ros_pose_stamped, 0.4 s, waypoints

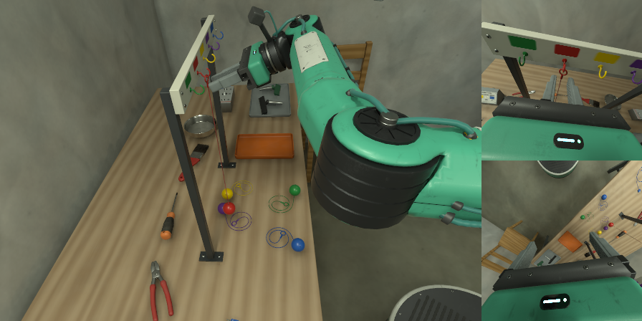R 594 -60 623, 0 0 -100, 0 100 0, 110. L 793 326 504, 74 54 -40, 59 -81 0, 22. Camera 327 733 811, 54 -53 -66, -75 -66 -8
right_pose: {position: {x: 0.5942, y: -0.0601, z: 0.6231}, orientation: {x: 0.000, y: -1.000, z: 0.001, w: 0.001}}
right_gripper: {position: 0.1100}
left_pose: {position: {x: 0.7930, y: 0.3257, z: 0.5035}, orientation: {x: -0.795, y: -0.257, z: -0.523, w: 0.171}}
left_gripper: {position: 0.0223}

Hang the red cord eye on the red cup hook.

right_pose: {position: {x: 0.5942, y: -0.0603, z: 0.6231}, orientation: {x: 0.000, y: -1.000, z: 0.000, w: 0.000}}
left_pose: {position: {x: 0.7462, y: 0.2909, z: 0.5148}, orientation: {x: -0.814, y: -0.262, z: -0.492, w: 0.162}}
